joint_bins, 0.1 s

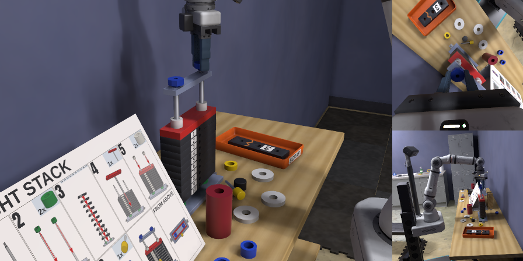R joints 17 13 87 0 80 -51, 535 -143 1139, 0 -1 -100, -57 82 0, 32. Torso joints 439. Camera 347 801 1378, 19 -90 -39, -98 -21 0

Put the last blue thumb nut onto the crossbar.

128 128 128 128 128 128 3 128
